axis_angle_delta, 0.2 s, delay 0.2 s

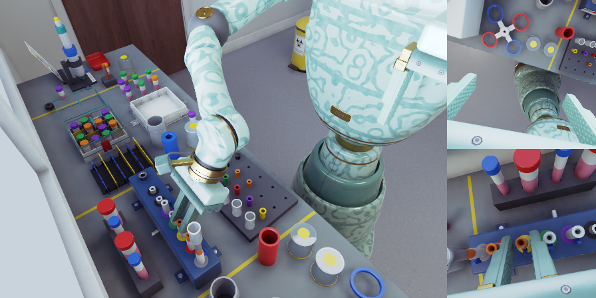R 647 -18 113, 54 -4 -84, -7 -100 0, 22. L 445 258 410, 0 0 -100, 0 -100 0, 110. Base. Camera 768 296 657, -41 -55 -73, -77 64 -4

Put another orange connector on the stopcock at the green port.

right position: -3.3 -0.1 1.8; rotation: 0.04 0.26 0.97 0.3
left position: 0.0 0.0 0.0
base: 0.0 0.0 0.0
